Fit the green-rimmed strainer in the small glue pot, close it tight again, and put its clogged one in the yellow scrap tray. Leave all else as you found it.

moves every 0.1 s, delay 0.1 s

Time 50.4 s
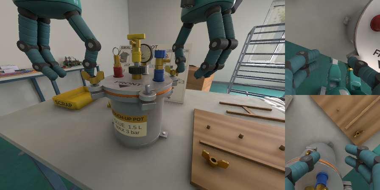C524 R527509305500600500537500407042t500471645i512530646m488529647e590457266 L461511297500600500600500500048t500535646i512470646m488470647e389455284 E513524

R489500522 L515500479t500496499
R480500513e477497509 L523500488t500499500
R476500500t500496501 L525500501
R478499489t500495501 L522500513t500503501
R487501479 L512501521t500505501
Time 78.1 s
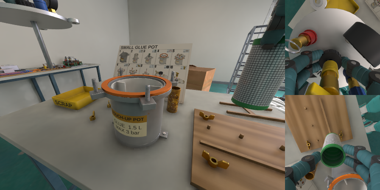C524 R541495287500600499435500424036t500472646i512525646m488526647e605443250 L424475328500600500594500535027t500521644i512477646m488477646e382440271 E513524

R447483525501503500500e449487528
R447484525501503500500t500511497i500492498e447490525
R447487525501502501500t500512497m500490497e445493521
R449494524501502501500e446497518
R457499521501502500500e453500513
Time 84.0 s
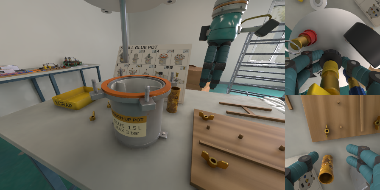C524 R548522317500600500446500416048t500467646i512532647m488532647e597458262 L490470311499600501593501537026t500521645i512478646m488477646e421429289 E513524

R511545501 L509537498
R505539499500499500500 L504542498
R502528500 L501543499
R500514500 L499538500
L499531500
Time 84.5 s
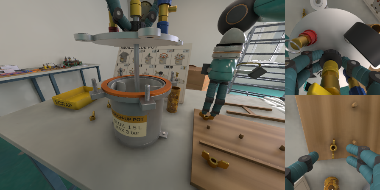C524 R554543318500600500449500414048t500467646i512532647m488532647e600470261 L495492310499600501593501536026t500521645i512478646m488477646e423437294 E513524

L500520499
L500513499
R500500500 L500505499
hold
L500497500
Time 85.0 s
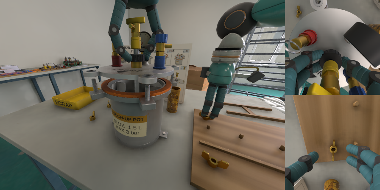C524 R554544318500600500448500414048t500467646i512532647m488532647e600470261 L495504310499600501593501536026t500521645i512478646m488477646e422443296 E513524

hold
hold
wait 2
L499497500
hold
hold
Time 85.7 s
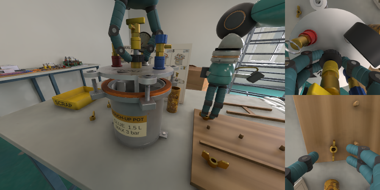C524 R554544318500600500448500414048t500467646i512532647m488532647e599470261 L494504310499600501593501536026t500521645i512478646m488477646e422443296 E513524

hold
L501498500
L501500500
L501501500
L500501499
L500501499
L500502500
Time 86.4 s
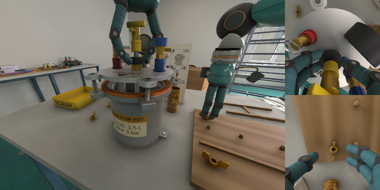C524 R554544318500600500448500414048t500467646i512532647m488532647e599470261 L495505310499600501593501536026t500521645i512478646m488477646e422443296 E513524

L500503500
L500503500
L500503499
L500502499
L500503499
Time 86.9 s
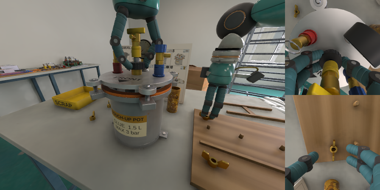C524 R554544318500600500448500414048t500467646i512532647m488532647e599470261 L495508310499600501593501536026t500521645i512478646m488477646e422445297 E513524

L500503500
L500502500
L501500500
L501499499
L500499499
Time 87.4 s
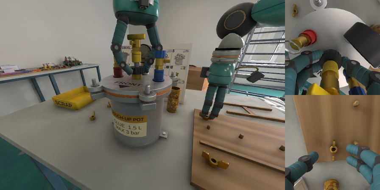C524 R554544318500600500448500414048t500467646i512532647m488532647e600470261 L495511310499600502593501536026t500521645i512478646m488477646e422446297 E513524

hold
hold
L500497500
hold
hold
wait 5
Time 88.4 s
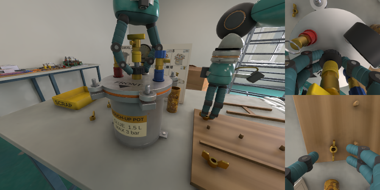C524 R554544318500600500448500414048t500467646i512532647m488532647e599470261 L495511310499600501593501536026t500521645i512478646m488477646e422446297 E513524

L500500500t500471486i500527488m500526490
Lt500491497i500508497m500508498
Lt500501500i500499500m500499500
Lt500502500i500498500m500498500
Lt500503500i500497500m500497500
Lt500505500i500496500m500496500
Lt500511500i500491500m500491500
Lt500509500i500493500
Lm500496500
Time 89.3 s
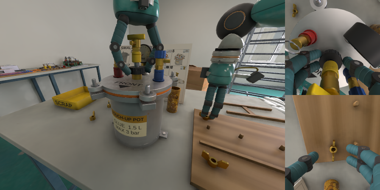C524 R554544318500600500448500414048t500467646i512532647m488532647e599470261 L495511310499600502593501536040t500528645i512472646m488471647e422446297 E513524

hold
hold
L500499499499501499500
L500496499498502499500
L499488500499501499500
L500477500
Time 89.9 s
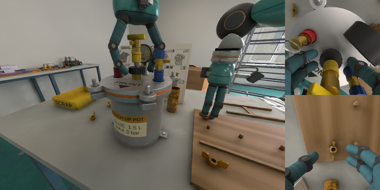C524 R554544318500600500448500414048t500467646i512532647m488532647e599470261 L495510310500600500594500535050t500534645i512467646m488467647e422446297 E513524

L500464500
L499457500
L499458500
L496466501
L489476503500501501500
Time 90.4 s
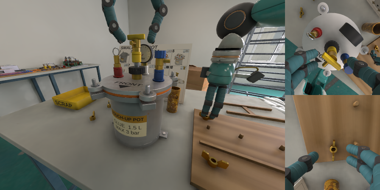C524 R554544318500600500448500414048t500467646i512532647m488532647e599470261 L494492310500600500594499535050t500534645i512467646m488467647e422439294 E513524

L480485505500503500500
L469495508500504500500
L460504510500504500500e466504491
L455517512500504500500e461509489
L454528512500504500500e460515488
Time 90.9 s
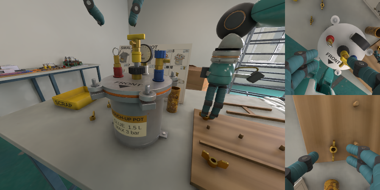C524 R554544318500600500448500414048t500467646i512532647m488532647e600470261 L482486313500600500595500530050t500534645i512467646m488467647e411437291 E513524

L456539511500504500500e463518488
L461549510500504500500
L468556508500504500500
L475558507500503500500
L481562505
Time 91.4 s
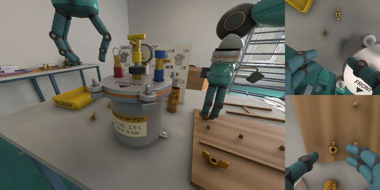C524 R554544318500600500448500414048t500467646i512532647m488532647e600470261 L460508318500600500597500523050t500534645i512467646m488467647e393448285 E513524

L486563504500501500500
L491561503e498522504
L496555502
L499543500
L500529500
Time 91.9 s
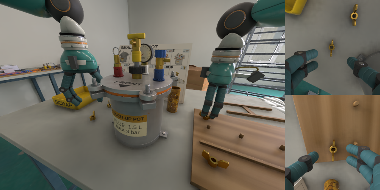C524 R554544318500600500448500414048t500467646i512532647m488532647e600470261 L452540320500600499598500521050t500534645i512467646m488467647e390461286 E513524

L500516500
hold
hold
R500501500t500501500i500499500m500499500 L500500500m500501500
R500505499500503500500t500506500i500495500m500494500 L500504500500501500500t500496500i500504500m500505500
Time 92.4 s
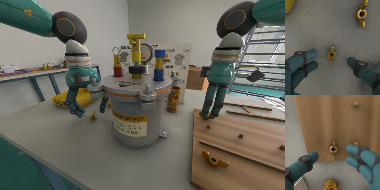C524 R554544318500600500448500414048t500467646i512532647m488532647e600470261 L452549320500600500598500521050t500534645i512467646m488467647e391465287 E513524

R500510499500505500500 L500509500500502500500
R500512499500506500500t500506500i500495500m500494500 L500511500500503500500t500496500i500504500m500505500
R500510499500506500500t500506500i500495500m500494500 L501509501500503500500t500496500i500504500m500505500
R500508499500504500500t500506500i500495500m500494500 L501507501t500496500i500504500m500505500
R500507500t500506500i500495500m500494500 L500506500t500496500i500504500m500505500
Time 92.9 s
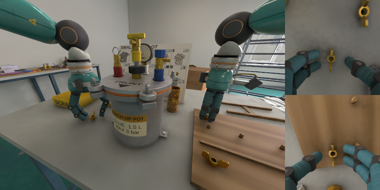C524 R554548318500600500441500419034t500475646i512526647m488525647e600472261 L452553320500600500599500517040t500529645i512471646m488473647e391467288 E513524

R500505500t500506500i500495500m500494500 L499505500t500496500i500504500m500505500
R500503500t500506500i500495500m500494500 L500503500t500496500i500504500m500505500
Rt500506500i500495500m500494500 L500502500t500496500i500504500m500505500
Rt500506500i500495500m500494500 Lt500496500i500504500m500505500
Rt500506500i500495500m500494500 Lt500496500i500504500m500505500
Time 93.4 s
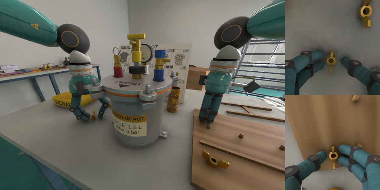C524 R554550318500600500440500420018t500482646i512519647m488516647e599474262 L452554320500600500599500517029t500523645i512477646m488478646e392468288 E513524

R500502499t500507499i500495500m500494499 Lt500496500i500504500m500505500
Rt500507499i500495500m500494500 Lt500496500i500504500m500505500
Rt500507499i500495500m500494500 L501502500t500496500i500504500m500505500
R500502499t500502499i500495500m500495500 Lt500496500i500504500
Rt500503499i500499500m500498500 Lt500496500i500504500m500504500
